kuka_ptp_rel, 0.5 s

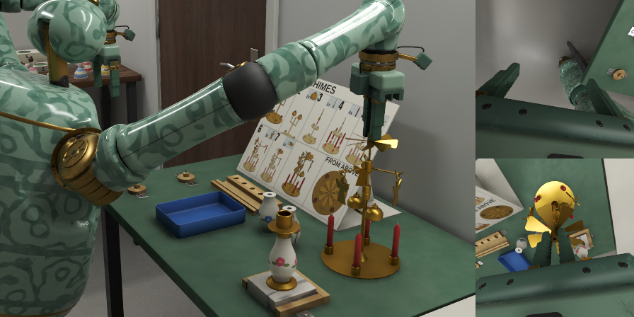R joints 151 42 -124 53 -116 136 -33, 593 -436 267, 0 -1 -100, -23 -97 1, 13. L joints 27 134 4 121 164 -96 54, 390 366 202, 0 0 -100, 0 -100 0, 110. Torso joints 164. Base. Camera -239 -1266 636, 51 79 -35, 84 -54 1

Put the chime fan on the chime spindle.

R: PTP_REL {A1 -1.09, A2 1.46, A3 1.22, A4 2.27, A5 0.17, A6 -1.87, A7 2.49}
R: GRIP(0.4)
L: PTP_REL {A1 -0.10, A2 -0.01, A3 0.03, A4 -0.05, A5 -0.02, A6 0.01, A7 -0.02}
